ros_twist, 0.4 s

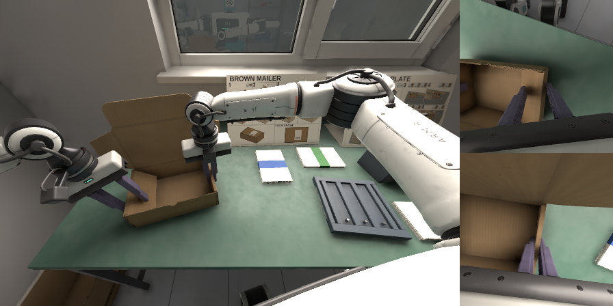R 478 -51 775, 0 0 -100, 3 -100 0, 9. L 443 182 787, 0 -23 -97, -24 94 -23, 46. Base. Head -16 44. Camera 148 -23 1207, 69 -20 -69, -27 -96 0

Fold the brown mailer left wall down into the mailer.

right_twist: {linear: {x: 0.000, y: 0.001, z: 0.000}, angular: {x: -0.01, y: 0.00, z: -0.01}}
right_gripper: {position: 0.000}
left_twist: {linear: {x: 0.055, y: 0.029, z: -0.038}, angular: {x: 0.53, y: -0.04, z: -0.49}}
left_gripper: {position: 0.005}
cmd_vel: {linear: {x: 0.000, y: 0.000}, angular: {z: 0.000}}
head: {pan: 0.00, tilt: 0.00}
